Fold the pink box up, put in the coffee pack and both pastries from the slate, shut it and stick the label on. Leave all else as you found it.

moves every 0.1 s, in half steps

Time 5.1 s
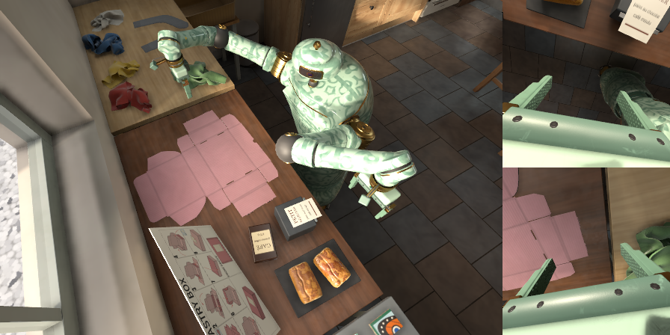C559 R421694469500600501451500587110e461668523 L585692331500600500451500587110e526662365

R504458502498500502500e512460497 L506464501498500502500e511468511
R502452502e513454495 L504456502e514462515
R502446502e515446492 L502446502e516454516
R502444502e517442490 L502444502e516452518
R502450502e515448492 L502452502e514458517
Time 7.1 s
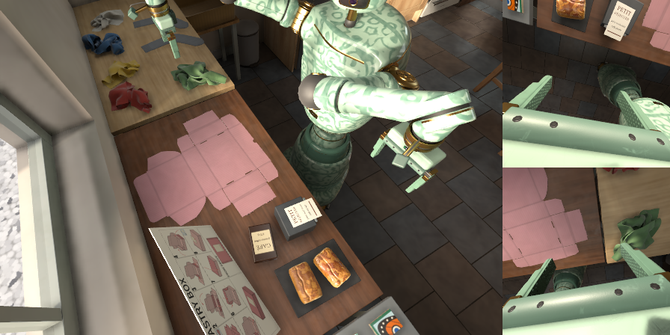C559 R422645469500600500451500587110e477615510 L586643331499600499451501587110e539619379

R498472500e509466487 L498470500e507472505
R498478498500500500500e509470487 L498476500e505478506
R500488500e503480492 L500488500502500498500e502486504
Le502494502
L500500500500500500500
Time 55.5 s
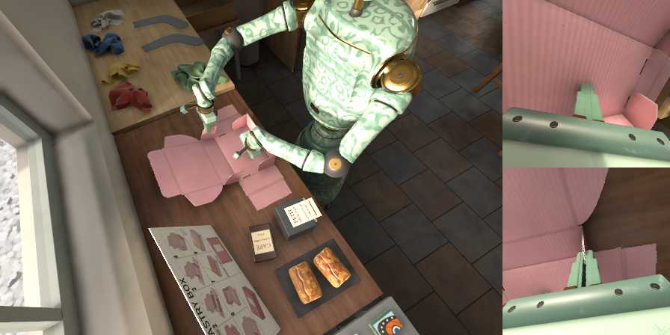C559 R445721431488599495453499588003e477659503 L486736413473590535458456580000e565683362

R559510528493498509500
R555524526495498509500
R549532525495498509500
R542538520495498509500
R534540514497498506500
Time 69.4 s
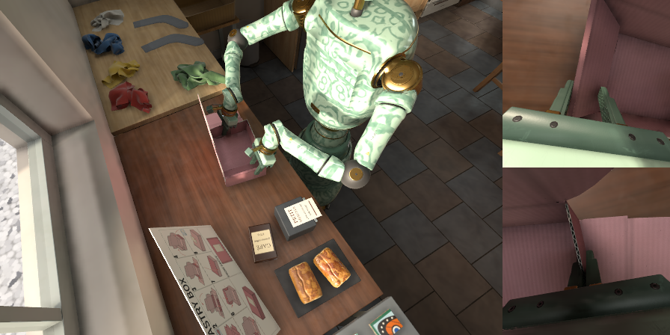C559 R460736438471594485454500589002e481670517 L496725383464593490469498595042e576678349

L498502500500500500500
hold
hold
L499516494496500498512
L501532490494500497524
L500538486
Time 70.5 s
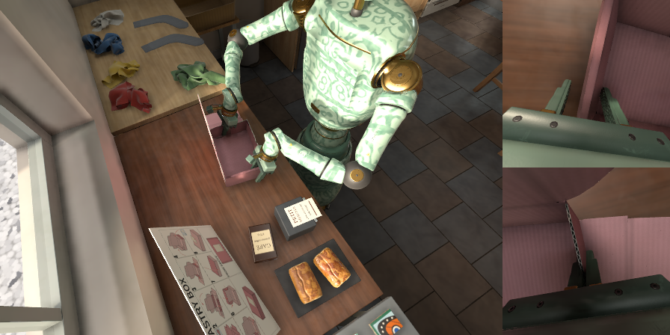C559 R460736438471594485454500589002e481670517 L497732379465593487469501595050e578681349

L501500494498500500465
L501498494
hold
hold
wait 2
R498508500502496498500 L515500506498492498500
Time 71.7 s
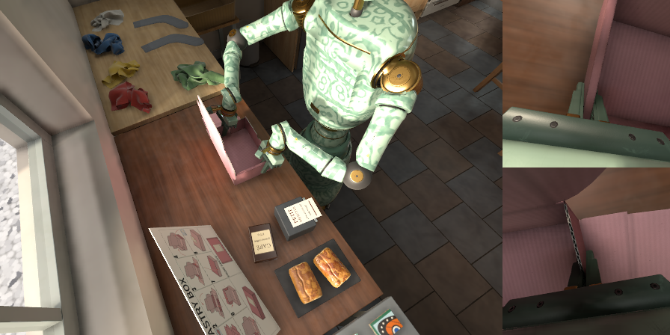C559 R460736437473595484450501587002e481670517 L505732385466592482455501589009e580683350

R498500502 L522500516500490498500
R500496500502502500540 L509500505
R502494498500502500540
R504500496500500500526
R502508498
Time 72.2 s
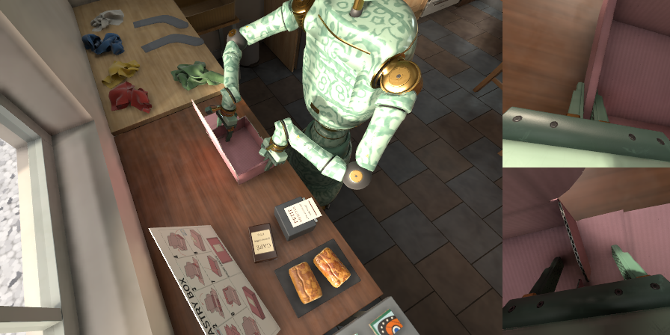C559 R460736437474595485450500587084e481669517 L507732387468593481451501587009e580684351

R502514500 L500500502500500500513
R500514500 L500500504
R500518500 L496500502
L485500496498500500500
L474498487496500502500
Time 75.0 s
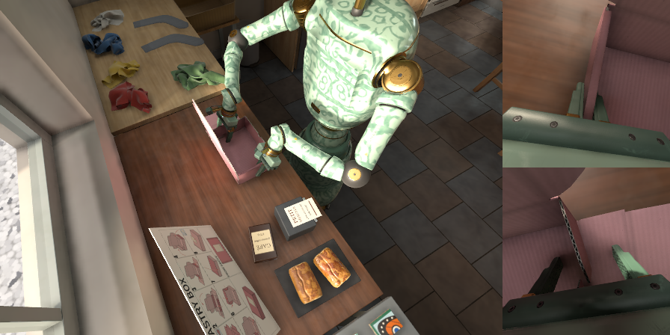C559 R460737437473595484450500587084e481670516 L498734381456586474452502588009e579685352

L500500496501500506500
L498498496501500506500
L498498498
hold
hold
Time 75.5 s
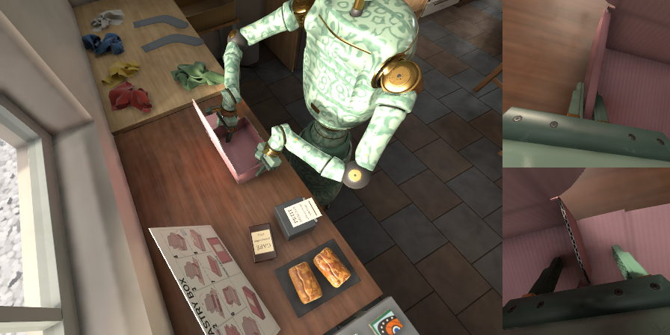C559 R460737437473595485450500587084e481670516 L498733381455585474452501588009e580685352

R500506500
R502496498
R502492496
R502490498
R500494500
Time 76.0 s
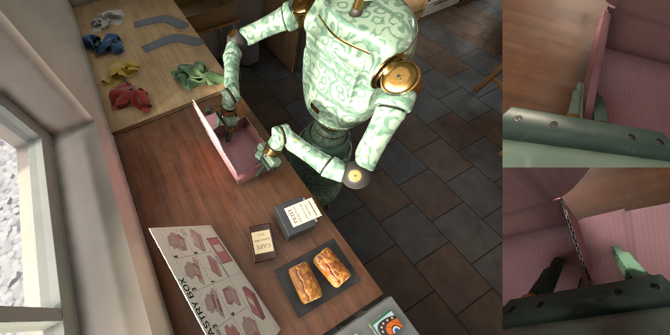C559 R461735437474595485450500587084e481669516 L498733381454585474451500587009e580685352

L500502500
hold
R502500500500500500460
R502500500500500500460
R500500500500500500460
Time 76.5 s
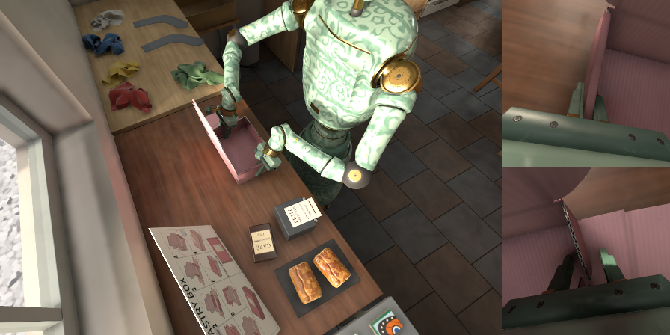C559 R460735437474595485450500587034e481669516 L498733381454585474452500587009e580685352

R500502500500500500460
R500500500500500500466
hold
hold
R498500502
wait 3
R498506502
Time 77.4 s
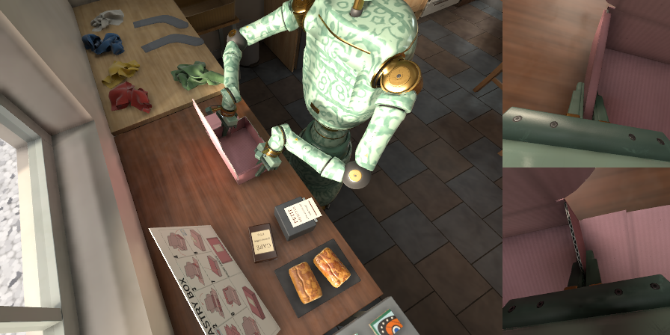C559 R461735436474595484450500586002e481669516 L497733381454585474452500588009e580685352

R498510502
R498514502
R498518502
R498520502
hold
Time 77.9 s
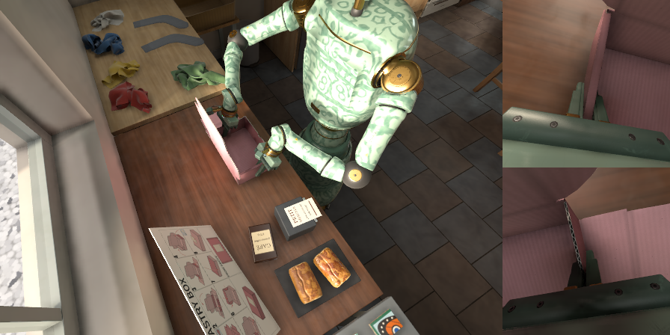C559 R461736436472595484450500586003e481670516 L498733381455585474452500587009e580685352

hold
hold
R496512502 L500510498496500500500
L500518498494500499500
L500528498494500499500
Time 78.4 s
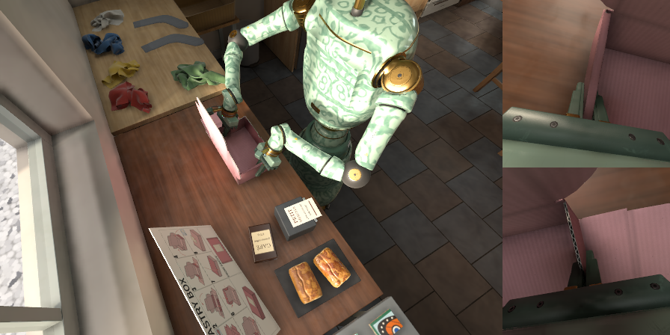C559 R461736436473595484450500586002e481670516 L498733381455585473452502588009e580685352

L502536498
L502536498
L500532496
L500514496497500506500
L500498496499500508500
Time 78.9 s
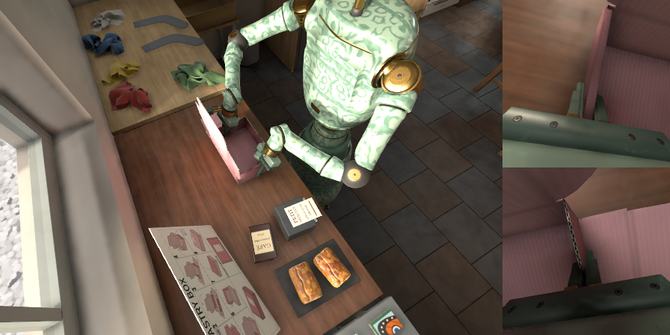C559 R461736436473595484450500586002e481670516 L498734381456586475452501588010e579685352

L498496496499500508500
hold
L500500498
hold
R496512504
R499512508 L502500504 B502501500
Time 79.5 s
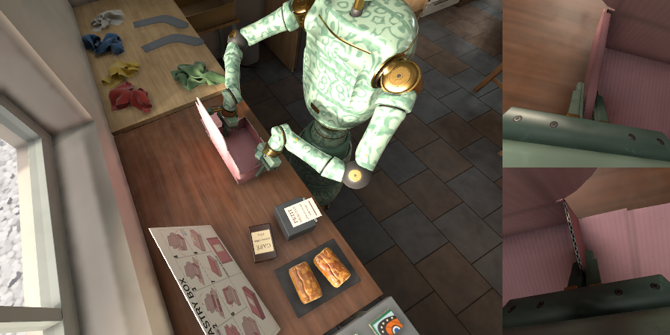C559 R461736436473595484450500586002e481670516 L498733381455585474452501588009e580685352

R502512514 L505500510 B504503500
R504512520 L508500515 B507505500
R507512525 L510500519 B509507500
R507512527 L511500523e500504504 B510508500
R507512527 L510500521 B510508500
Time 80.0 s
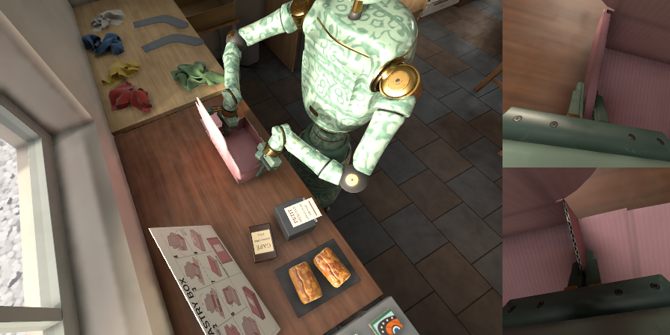C559 R461736436473595484450500586002e480670516 L498733381454585474451501587009e578686349

R507512523 L510500519500500502500 B509507501
R504512518 L507500513 B507505501
R501512512
hold
hold
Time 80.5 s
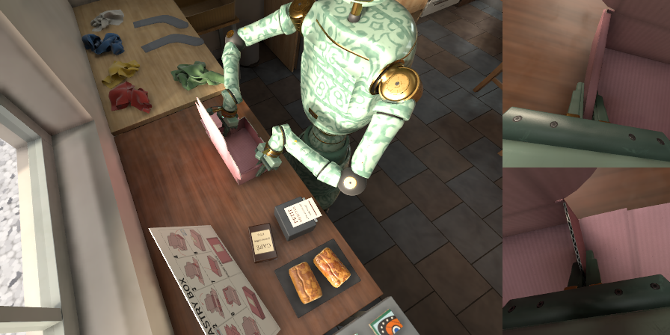C559 R461736436473595484449500586002e478670516 L498733381455585474451500587009e577687347

R500498500500500500537 L500500500500500500490
R502490502
R507454505
R514418515
R519402526500500502500
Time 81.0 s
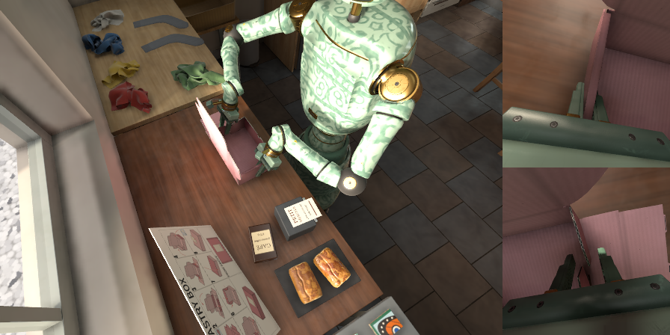C559 R463725438473595483449501586039e477666518 L498733381455585474451501587009e576687347

R520412538498500504500
R519444564493502511500
R518480589490502517485
R519506603488502521500 L500500502504500504500
R523518600488502521472 L500500502509500505500
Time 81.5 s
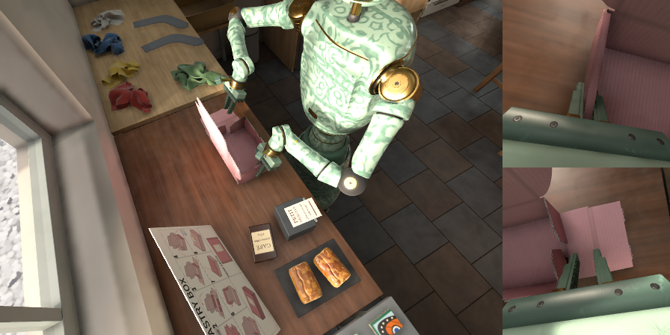C559 R467716455461589477450501587025e483659540 L498733381454585475451499587009e577687347

R526530594488500521500 L502500500511500507500
R530540587490500521494 L502500498513500507500
R529546577490500521500 L502500498511500507500
R523548562490502519500 L502500498509500507500
R513546541492500515500 L500500498507500505500
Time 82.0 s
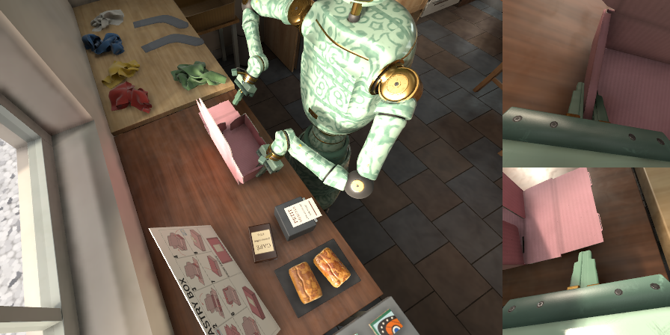C559 R474728478445577469451500587000e498655560 L498733381449585484452488587009e581687344

R503540524493500511500 L500500500
R499524510497500506500
hold
L500500500
hold
R496500498498500502500
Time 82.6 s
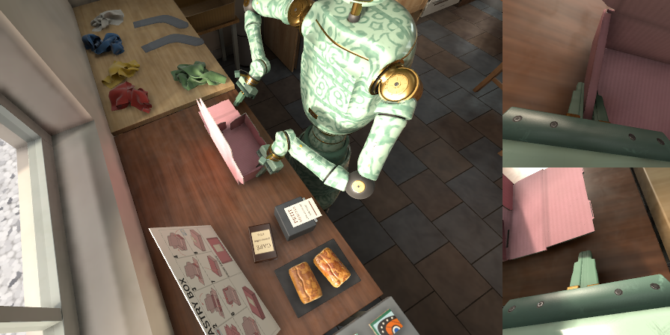C559 R474732480442574467451500587000e500656561 L498733381449585485452487587009e582687344

R476502486495500511500
R455504475490500517500
R455500477491500513500 L500500500498500500500
R468492487 L500500500496500498500
R483480492502500498500 L498500502491500495500
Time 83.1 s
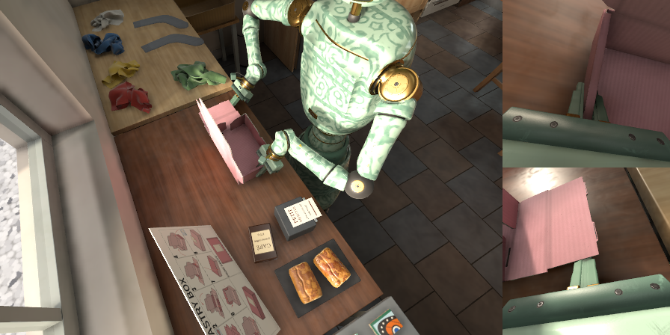C559 R466732476436567464451500587000e498659559 L498733381450585483452489587009e581687344

R495472490504500496500e487482495 L498500502487500493500
R506464481505500493500e485488492 L500502502487502493500
R515456470505500491524 L500502502487502493500
R525446457505500489500
R533440448507500487537
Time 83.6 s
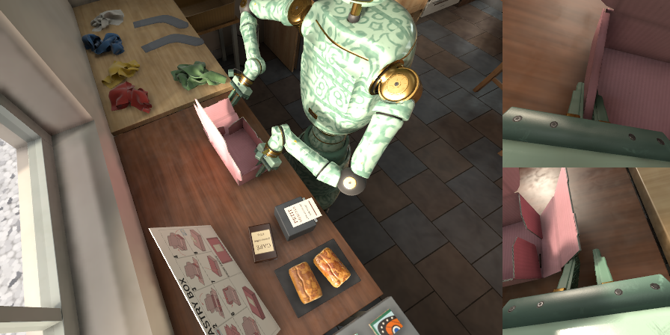C559 R467722470440573467451500587023e495657556 L498733381456586473450501586009e576688348

R538448442507500487500
R533458438507500487523
R493458451507500489500
R450452467505500491500
R428462470505500491500
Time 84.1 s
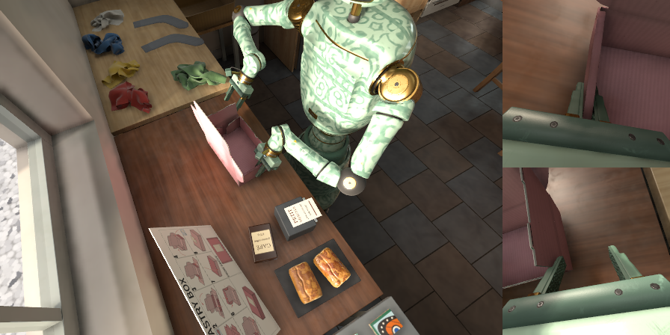C559 R468710458448580471451500587073e486659545 L498733381455586474449500586011e576688347

R433480459503500492500e471486459
R466496447503502492500
R502504443503502492500
R522520443
R528536445
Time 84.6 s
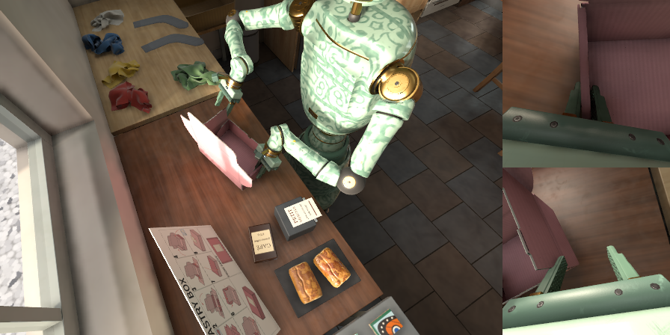C559 R461708447452584475452499588067e480659533 L498734379458586471448503585015e576688348

R533556448500500496500 L498500516503510506500
R531566454
R523550467
hold
R502504500
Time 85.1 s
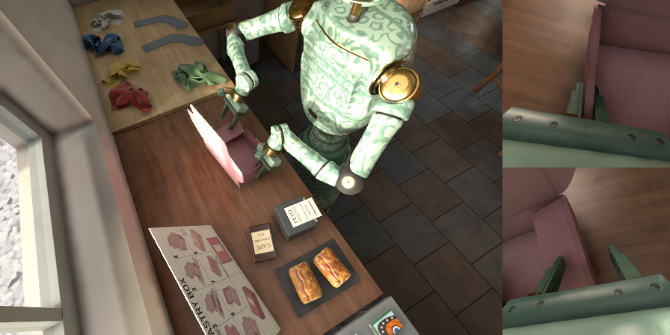C559 R466718439453585474451500587073e479667525 L498733380457585471449503586011e576688348

hold
hold
hold
hold
hold
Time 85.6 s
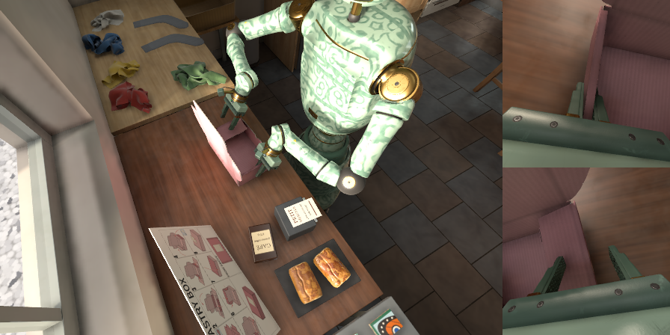C559 R466718439454585474451500587073e480667525 L498733381456585472450502586010e576688348

hold
hold
hold
R500508500502498500500
R500512500502496500500
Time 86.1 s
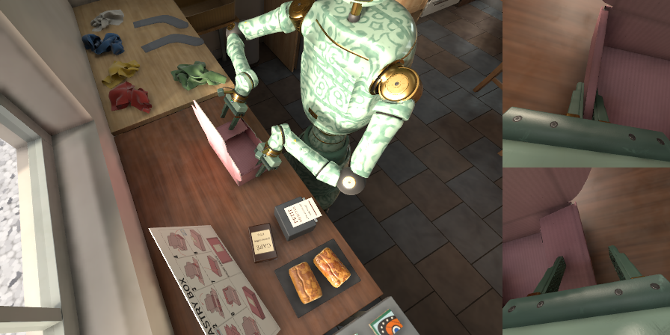C559 R466719439454585474451500587073e480667525 L498733381455585473450501586009e576688348

R502514500502494502500
R500516500502494502500
R500518502
R500520504504496500500
R498522504
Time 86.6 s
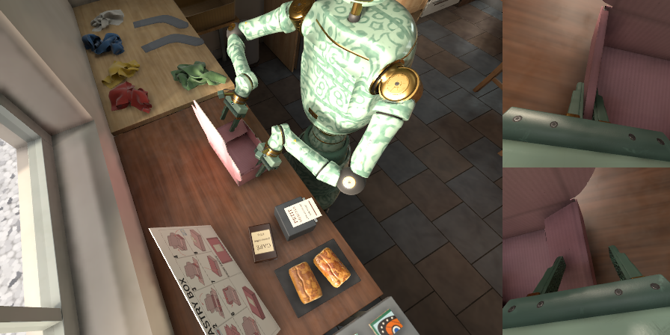C559 R466721438454584472448500585074e480668525 L498733381455585473450501586009e576688348

R498522504504496502500
R500518502504496502500
R500516502
hold
hold
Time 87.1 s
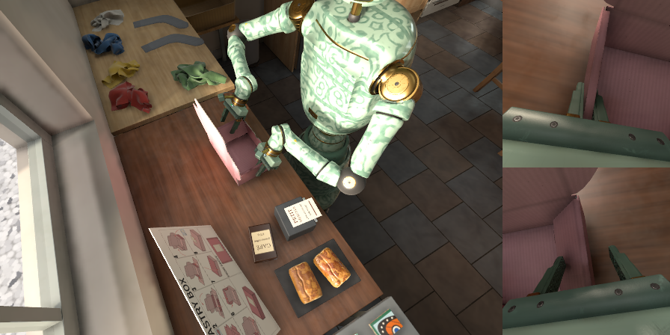C559 R466724438455585472445499584073e481669525 L498733381455585473450501587009e576688348

hold
R492520497
R483538492
R479546488
R479542488
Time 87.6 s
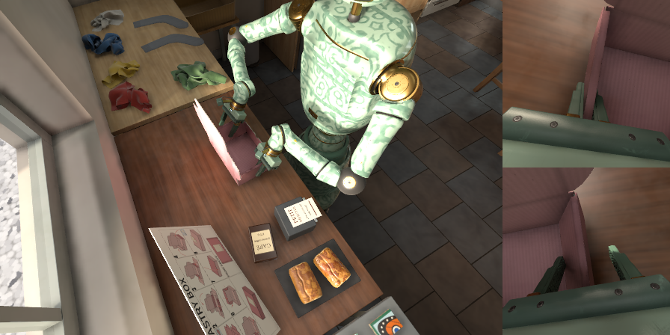C559 R463730437455585472445499584073e481671523 L498733381455585473450501587009e576688348

R485528494e499506488
R494514499500500502460
R496504500500500502460
R496500504500500500460
R489502511502502502464
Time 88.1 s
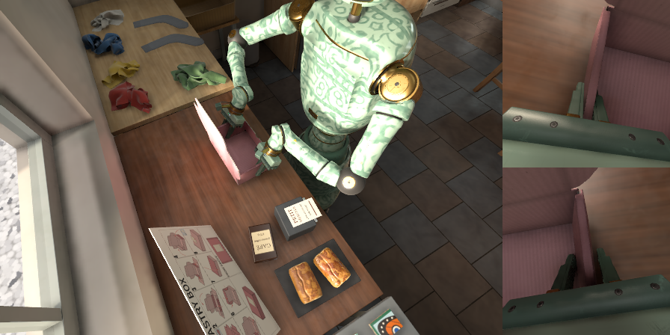C559 R462734435457585471444500583029e481672522 L498733382455585474451500587009e576688348

R488502515
R491502511
hold
hold
hold
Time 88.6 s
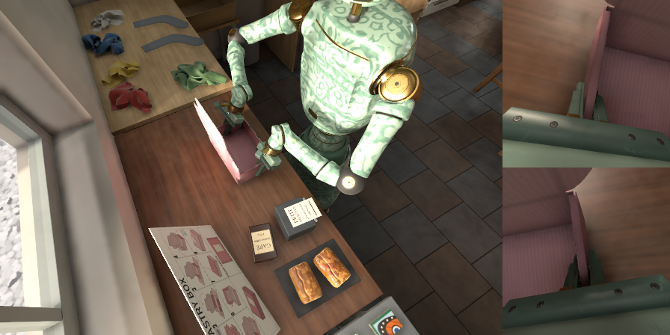C559 R461733436456585472446499584011e481672522 L498733382455585474451501587009e576688348

hold
hold
R498508502502502504506 L502500498496500500506
R498512502502508504500 L500502500494498499500
R500520502502506504500 L500508500
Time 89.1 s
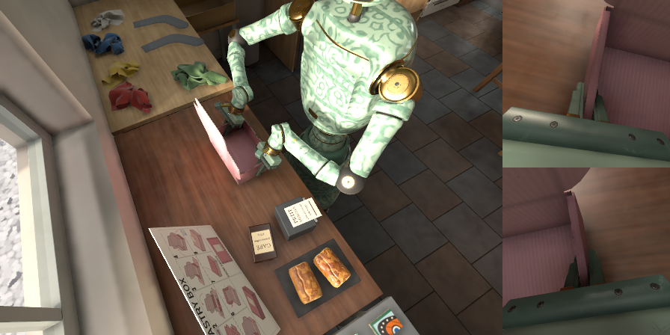C559 R461734436454585474448498586010e481672521 L498733382456585472450502587009e575688349

R500526502 L500516500
R500532502 L500522500
R500534502 L500524500
R498534500502502504500 L500524500
R498530500500502504500 L498520500
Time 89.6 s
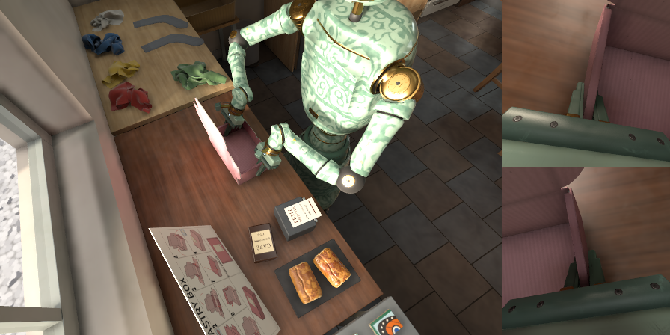C559 R461735436455586476449498586010e481673521 L498734382456586473450502587010e575688349

R498516500496502504500 L498508500498500504500
R498504500494502503500 L498498500501500506500e505496491
R496500500 L498494500501500506500
hold
L498496500498500504500
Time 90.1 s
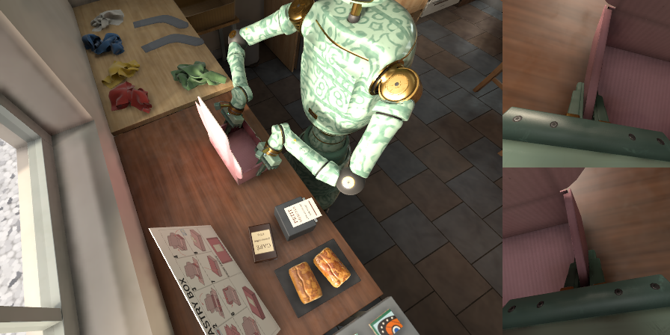C559 R461734436455586474449500586010e481673522 L498733382455585473450501586009e576688348

hold
R500500500500500500500
hold
L500500500
hold
R500502500500500500534 L500500500500500502535
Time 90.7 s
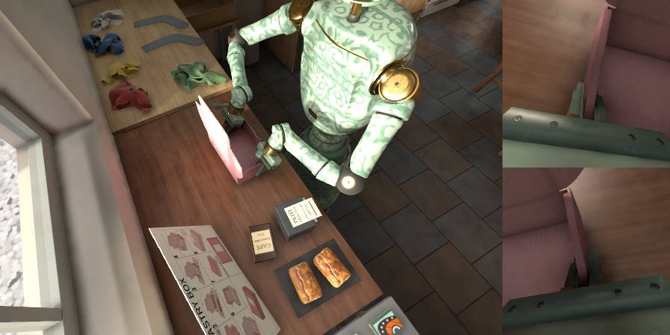C559 R461734436456586474449500586009e481673522 L498733382455585473450501586009e576688348

hold
hold
hold
R500500500 L502498500
R507484505498500504500 L515468506
